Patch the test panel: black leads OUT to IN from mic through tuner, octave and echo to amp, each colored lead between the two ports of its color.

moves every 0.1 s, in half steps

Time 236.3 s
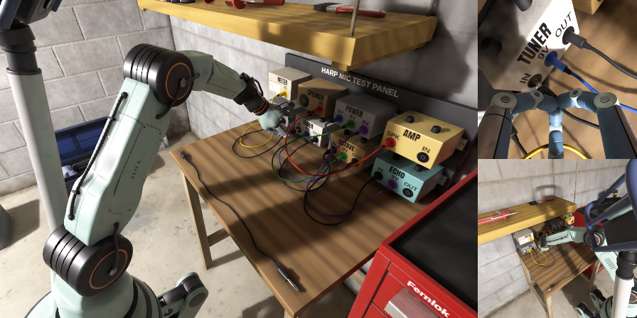C537 R538624453563576515441559445002t500491630i508502634m491502634e460540374

R518500512
R518500512t500502499i489496492m512496492
R522500512t500503499i488495491
R522502512i487495491m513495491
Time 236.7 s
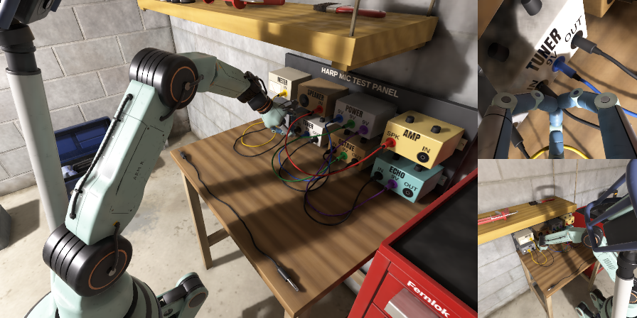C537 R541624455563576515441559445001t500492630i508503634m491503634e462543376

R518500510
R515500509i487494491
R515502509
hold
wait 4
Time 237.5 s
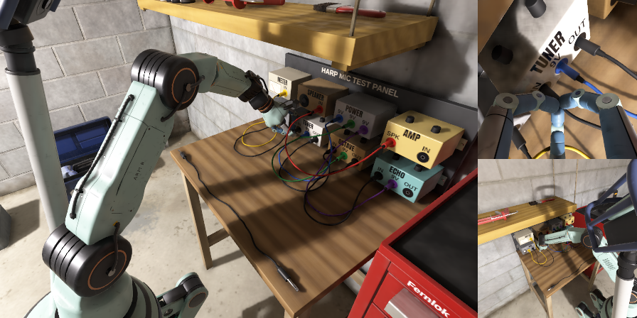C537 R542623456563576515441559445002t500493629i509505634m491505634e462544377

R502502502500500500500
hold
R506502503
hold
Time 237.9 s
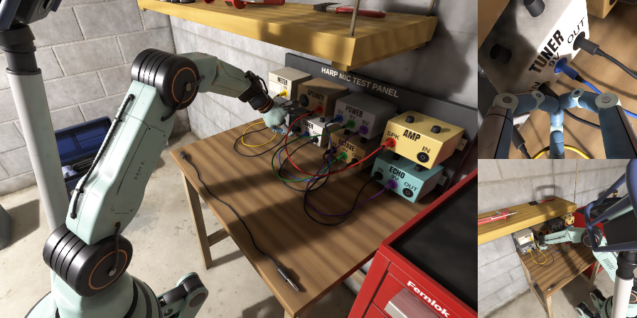C537 R541624456563576514441559445001t500493630i509504634m491504634e462543377

hold
R509502506
R511502506
R515504509
R517504509
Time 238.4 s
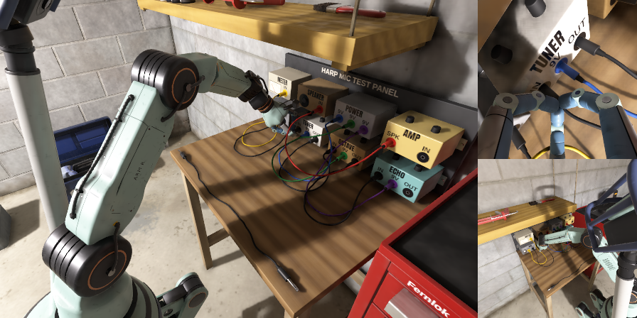C537 R541624456563576514441559445002t500493629i509505634m492505634e462544377

hold
Rt500501499
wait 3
R504504503500500500500
hold
R506502503
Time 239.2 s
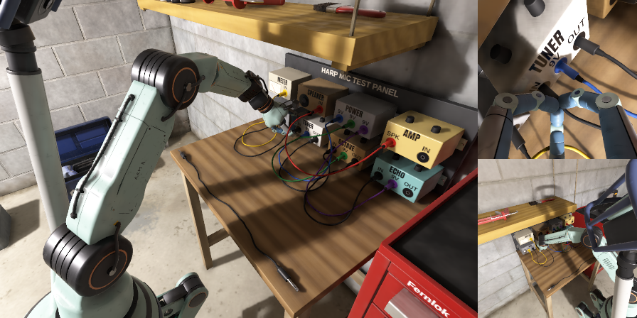C537 R541624456563576514441559445001t500493629i509504634m492504634e462543377

hold
hold
R504502503
R500502500502500500500t500499500i489495493m510495493
R498502498t500494501i498500496m502500496
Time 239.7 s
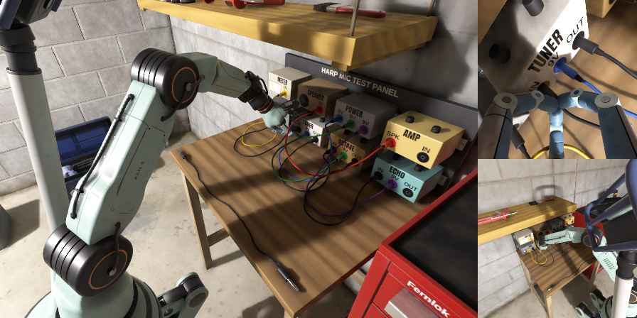C537 R541624455563576515441559445001t500492630i509503634m491503634e462543376

R496502497t500490502i506505498m494505498
Rt500490503i508507499m492507499
R500502500t500491503i509508500m491508500
Ri505504501m495504501
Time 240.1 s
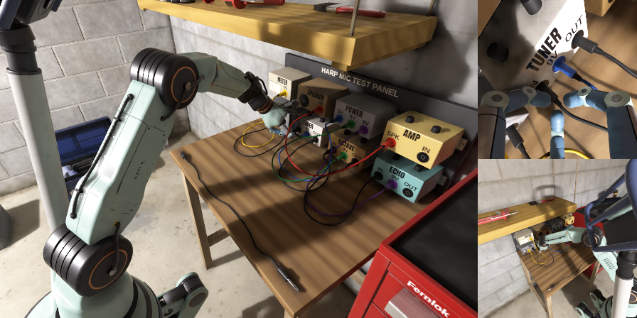C537 R541624455563576515441559445021t500481632i516509632m484509632e462543376

Rt500499501
Rt500506500i496498500m503498500
Rm504498500
R500500500t500501500i496497500m504498500
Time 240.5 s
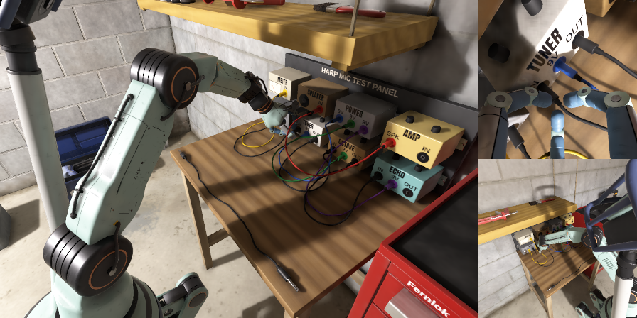C537 R541624455563576515441560446016t500484633i514509632m486508632e462543376

Ri496497500m504498500
Ri496497500m504498500
Ri496498500m504497500
Ri496498500m504497500
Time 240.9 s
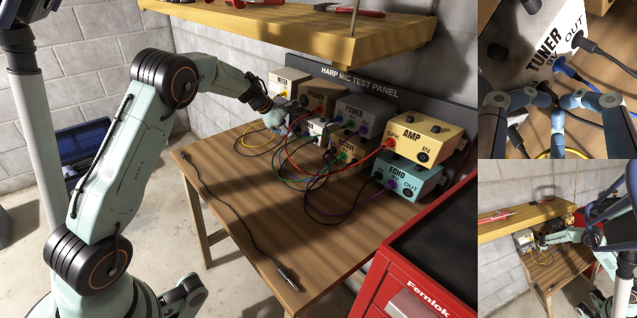C537 R541624455563576515441559445011t500483633i510506633m490506632e462543376

Ri496498500m504497500
Ri499500500m504497500
Rm505497500
Rt500502499i497499498m502499498
Rt500505498i493497496m505497496
hold
Rm505497496
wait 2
R504502503
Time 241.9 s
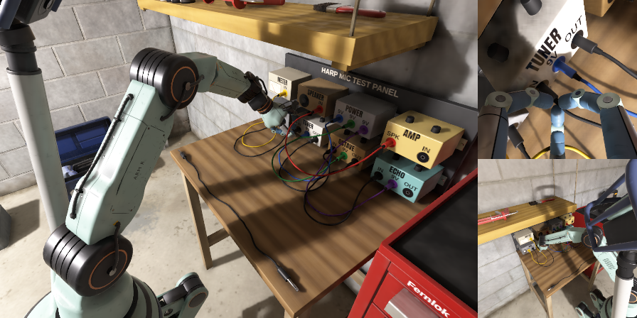C537 R541624455563576515441560446007t500485632i509505633m492505633e462543376

R507502505
R511502508
R515502509
R516502511
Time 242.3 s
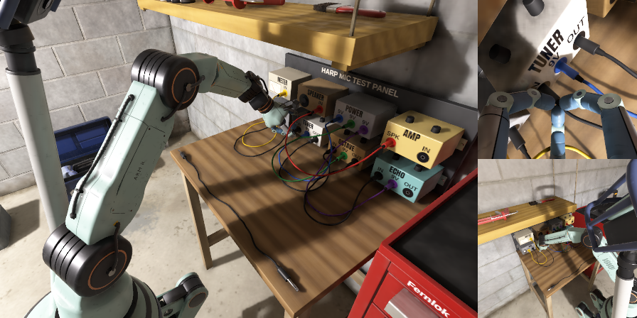C537 R542624456563576515441559445006t500488630i509507633m492506633e462544377

R516502511t500501500i493494496m506495496
Ri492493495m507494495
Rt500501499m508493495
Rt500501499i491492494
Ri490492493m509492494
Rt500502499i489491493m510492493
hold
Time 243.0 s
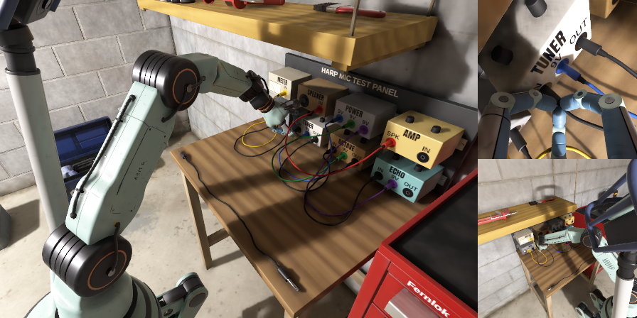C537 R542624456563576515441559445006t500490629i509508633m492508632e463544377

R513504507
R507504503
R500504500
R494504497t500499501i493494495m506494495
R493502495t500495502i501499497m499500498
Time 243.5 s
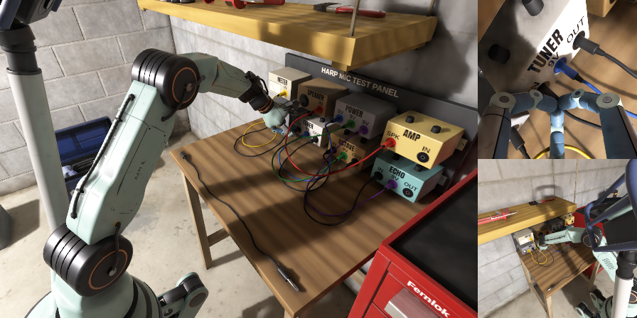C537 R541624455563576515441559446003t500491629i509504633m492503632e462543376

R493500497t500491504i507505500m493505500
R493500497t500491503i508507500m492507500
R494498497t500493502i508506501m492507501
R494496497t500495501i505503501m495504501
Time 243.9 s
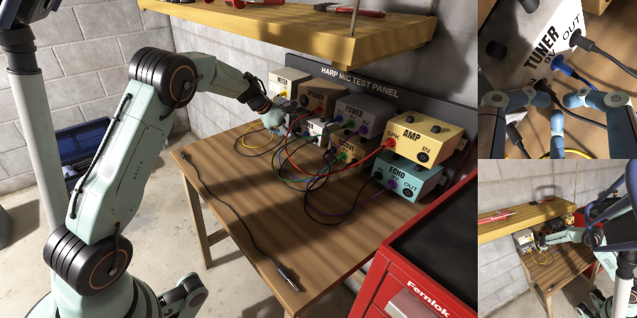C537 R540624455563576515441559446020t500481632i515509632m485509632e461542376

R489490496t500496501i505502501m495503501
R483484493t500497500
R478480486
R474476479t500497500i503502500m497502500
